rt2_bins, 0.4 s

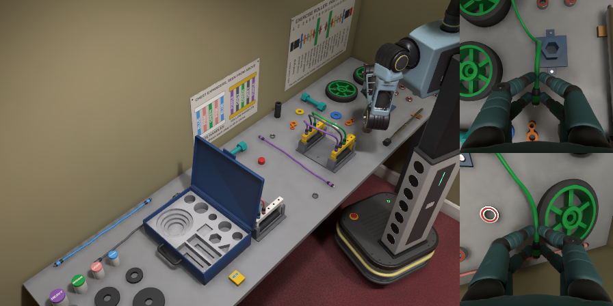R 504 -277 81, 23 21 -95, 92 26 28, 1, tips 18 -9 132, 19 9 132, -19 12 131, -19 -12 131. L 355 -23 107, 21 -41 -89, -95 -30 -9, 1, tips 19 10 132, 19 -7 132, -19 -13 130, -19 11 131. Base. Camera -978 1432 1447, 65 -33 -68, -45 -89 0

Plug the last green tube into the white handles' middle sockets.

0 130 148 132 156 102 93 255 128 128 128 128 128 128 128 128 128 128 128 128 128 103 143 85 99 115 255 128 128 128 128 128 128 128 128 128 128 128 128 128 128 128
